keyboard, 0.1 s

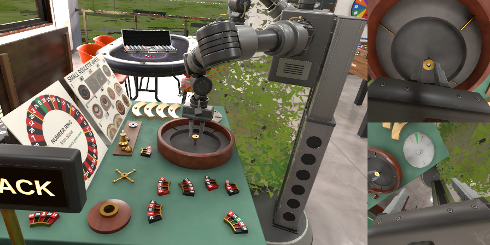R 235 235 1195, 0 100 0, 37 0 93, 110. L 79 493 887, 0 100 0, -95 0 30, 27. Base. Camera 557, 3 45 89, 100 -6 0

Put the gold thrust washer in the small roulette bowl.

L> f3 x27
